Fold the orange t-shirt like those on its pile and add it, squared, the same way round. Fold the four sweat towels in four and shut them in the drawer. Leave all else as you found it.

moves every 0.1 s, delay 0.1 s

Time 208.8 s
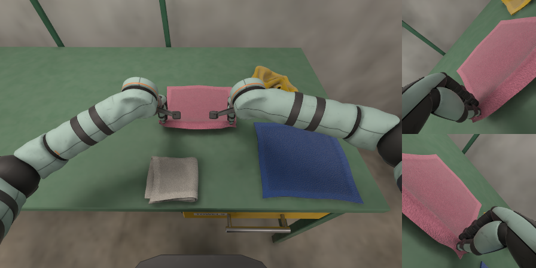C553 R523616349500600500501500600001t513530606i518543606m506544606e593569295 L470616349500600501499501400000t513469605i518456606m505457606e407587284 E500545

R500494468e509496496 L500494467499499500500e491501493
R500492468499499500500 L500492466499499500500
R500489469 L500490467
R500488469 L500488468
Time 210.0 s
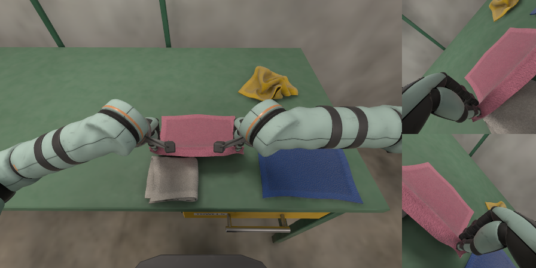C553 R524606321500600495499505600001t513530606i518543606m506544606e599561294 L470606320500600495501495400000t513469605i518456606m505457606e401584283 E500545

hold
R500497504498500500500 L500497504498500500500
R500495510496500500500 L501495510496500500500
R500494515494500500500 L501494515494499500500t504467483
R500495519492500500500 L500495519492499500500
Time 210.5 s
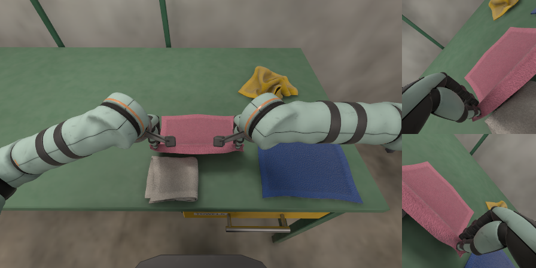C553 R524605324500600491499509600001t513530606i518543606m506544606e598560295 L470605323500600490501490400000t513469605i518456606m505457606e402582286 E500545

R500496523490500500500 L500496523491500500500
R500497525490500501500m499488494 L501498525490500500500
R501501525490500501500 L500501525490500500500e516498510
R501505525490500500500 L500504525490500500500e518501509
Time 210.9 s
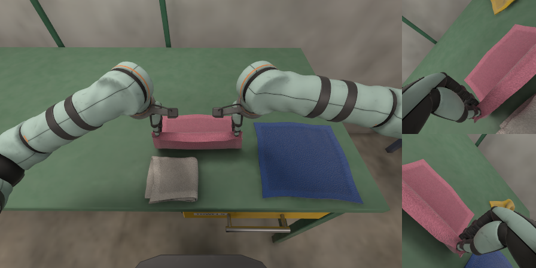C553 R524604334500597475499525597000t513530606i518543606m503544606e594559298 L470604333500597475501475403000t513469605i517456606m505457606e408578290 E500545

R500509524491500500500 L500508524490500500500
R500512522491500500500 L500512522491500499500
R500514521491500500500 L500514521492500500500
R499514521492500500500 L500514520492500500500
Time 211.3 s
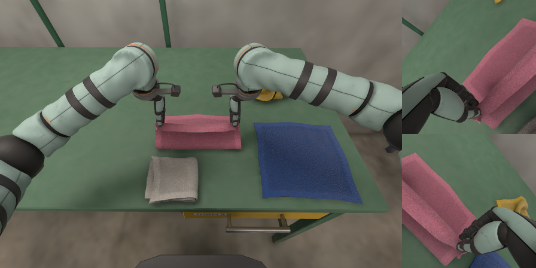C553 R524609344500592460499540592000t513530606i518543606m501542605e586562300 L470609344501592460501460408000t513469605i517456606m505458606e416578294 E500545

R500515520492500500500 L500516520492500500500
R500516518492500500500 L500516519492500500500
R500515516493500500500 L500515516492500500500
R500513514494500500500 L500514513494500500500
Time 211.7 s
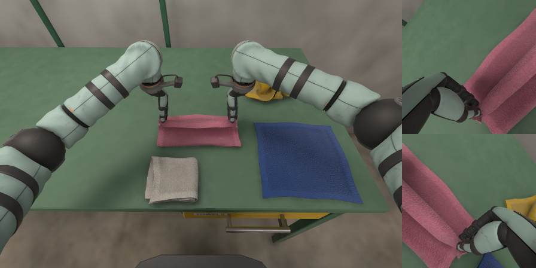C553 R523616353500585447499553585000t513530606i518543606m501542605e575565303 L470616353501585447501447415000t513469605i517457606m505458605e426577298 E500545

R500511510495500500500 L500511510496500500500
R500508506496500500500 L499508507497500501500
R500503502
L500499499500500500500
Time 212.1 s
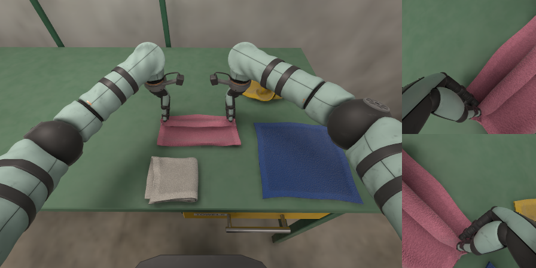C553 R523621357500580441499559580000t513530606i518543606m501542605e568566304 L470621357500581441501441419000t513470605i517457606m505458605e432575299 E500545

R501499499501500499500
hold
R500498498 L500499499
hold
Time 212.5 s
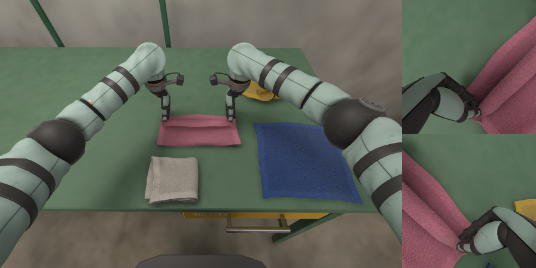C553 R523621358501581441499559581000t513530606i518543606m501542605e568566304 L470621357501581441501441419000t513470605i517457606m505458605e432575300 E500545

hold
Rt504535483i497480490 Lt504467483i498519490m499510494
Rt502525489i498489494m502496497 Lt502477490i499511495m499503497
Rt501504497i499505499m502510500 Lt500497497i500493500m498491499
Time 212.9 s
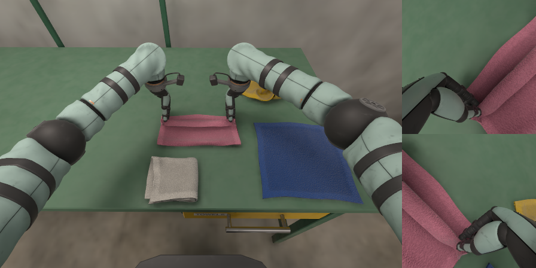C553 R523621358501581441499559581000t513530606i518543606m501542605e568566304 L470621357501581441501441419000t514470605i518457606m507457605e432575300 E500545

Rt500488499i500516500m501518501 Lt499512499i500484500m498485500
Rt501485499i502517500m501516500 Lt500515499i500484500m498483500
Rt500484500i502516500m501513500 Lt500516500i500485499m499487500
Rt500493500i501507500m501506500 Lt500507500i500493499m499494500
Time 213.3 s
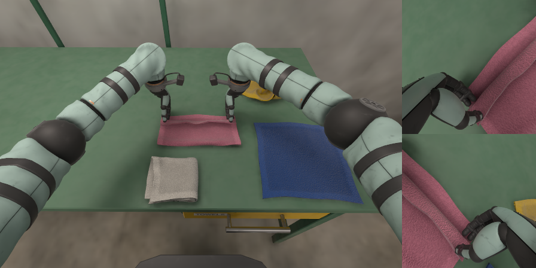C553 R523621358501581441499559581028t513519605i517560606m503559605e568566304 L470621357501581441501441419028t513481604i518441605m504441605e432575299 E500545

Ri500502500m501502500 Li500498500
Ri500499500 Lt500499500
Rt500501500
hold
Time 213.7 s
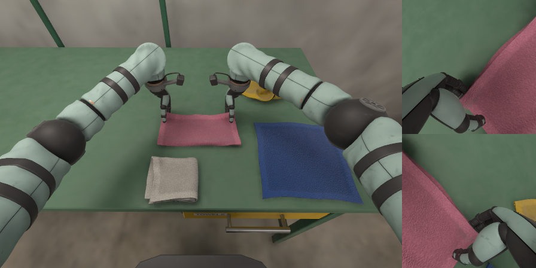C553 R523621358501581441499559581032t513517605i518561605m504561605e568566304 L470621357501581441501441419031t513483604i518439605m503439605e432575300 E500545

hold
R500498505 L500498504
R500497511 L501497510
R501496515501500500500 L501496515501500500500
R501494518503500500500 L500494518503500500500
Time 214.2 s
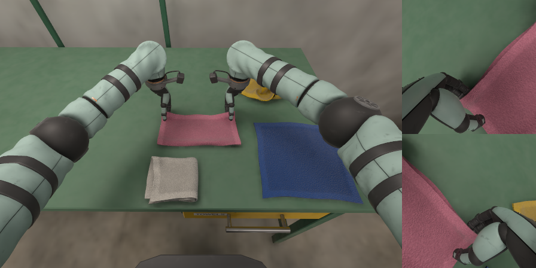C553 R523621362501581441499559581031t513518605i518561605m504561605e561564305 L470621361501581441501441419031t513482604i518439605m503439605e437572302 E500545

R501491516506500500500 L500490517506500500500
R501488512509500500500 L501487512509500500500
R502484507511500500500 L502484506511500500500
R503481502512500500500 L501482501512500501500
